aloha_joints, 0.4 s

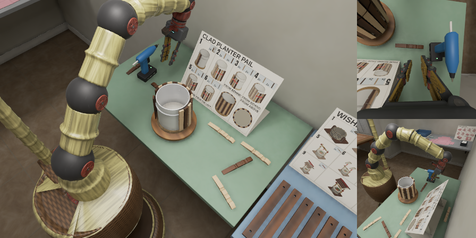R joints -14 39 4 73 8 80 5, 644 191 148, -31 7 -95, -9 99 10, 27. Torso joints 125. Base. Camera 23 -472 1001, 40 38 -83, 69 -72 0
[-0.241, 0.685, 0.071, 1.277, 0.144, 1.397, 0.092, 0.21, 0.125, 0.000, 0.000, 0.000]

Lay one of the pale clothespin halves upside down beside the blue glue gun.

[-0.246, 0.574, 0.154, 1.413, 0.021, 0.816, 0.881, 0.21, 0.125, 0.000, 0.000, 0.000]
